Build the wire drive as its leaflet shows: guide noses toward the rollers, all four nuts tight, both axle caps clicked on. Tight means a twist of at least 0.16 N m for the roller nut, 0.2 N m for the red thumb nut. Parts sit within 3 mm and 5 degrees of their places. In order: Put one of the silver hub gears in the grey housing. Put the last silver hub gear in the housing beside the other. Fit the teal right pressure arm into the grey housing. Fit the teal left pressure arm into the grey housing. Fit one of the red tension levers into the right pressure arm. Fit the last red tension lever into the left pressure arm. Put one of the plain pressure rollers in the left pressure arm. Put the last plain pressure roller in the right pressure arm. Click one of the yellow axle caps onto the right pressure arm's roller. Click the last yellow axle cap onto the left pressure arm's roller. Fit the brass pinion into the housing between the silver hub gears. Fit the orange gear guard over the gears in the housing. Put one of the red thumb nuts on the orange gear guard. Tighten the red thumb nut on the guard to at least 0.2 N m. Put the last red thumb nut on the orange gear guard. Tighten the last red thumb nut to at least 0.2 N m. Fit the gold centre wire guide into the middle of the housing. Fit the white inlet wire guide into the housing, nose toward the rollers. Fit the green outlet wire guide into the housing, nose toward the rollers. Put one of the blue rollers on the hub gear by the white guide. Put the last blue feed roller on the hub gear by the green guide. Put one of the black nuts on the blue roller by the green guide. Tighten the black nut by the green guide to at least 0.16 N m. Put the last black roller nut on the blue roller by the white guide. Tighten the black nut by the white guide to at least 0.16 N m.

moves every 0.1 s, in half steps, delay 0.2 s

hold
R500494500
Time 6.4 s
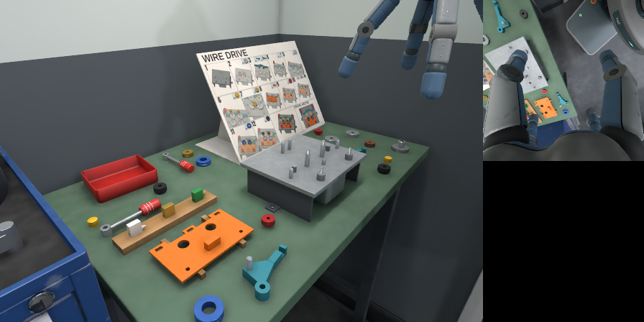C527 R562520356500600500469500405160t500407658i593500658m500593658r407500658e632464357

R500484500e500484500
R500476500e500472500
R500476500e500474500
Re500488500
hold
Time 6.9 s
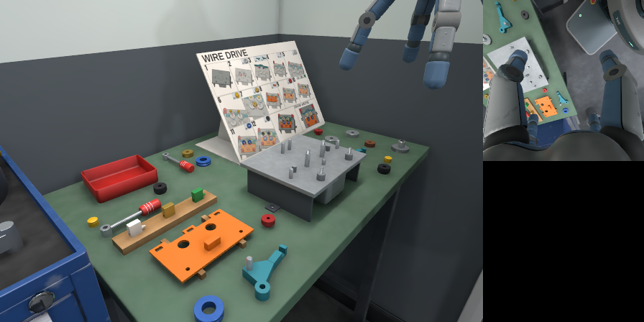C527 R562516356500600500469500405160t500407658i593500658m500593658r407500658e632460357

hold
hold
B504500497
B514500491
B528500482
B540499474
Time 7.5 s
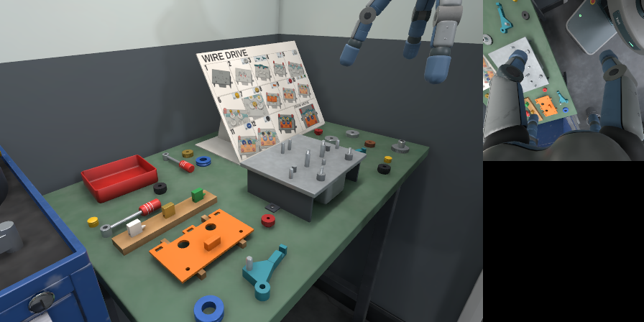C527 R562516356500600500469500405160t500407658i593500658m500593658r407500658e632460357

R497502503 B549498467
B556498464
B561498463
R498502501 B563498461
B562498460
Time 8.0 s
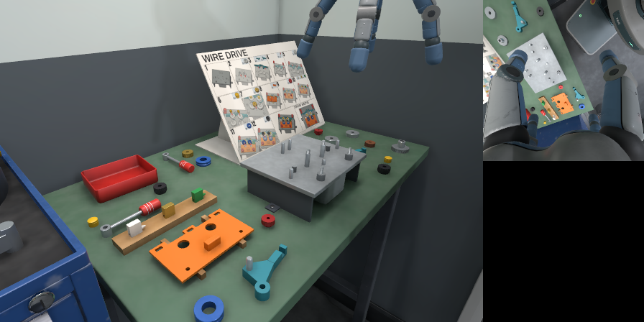C527 R546516374500600500459500409160t500407658i593500658m500593658r407500658e616460368

B558498463
B551498468
B541499475
B529499483
R502498496 B517500490
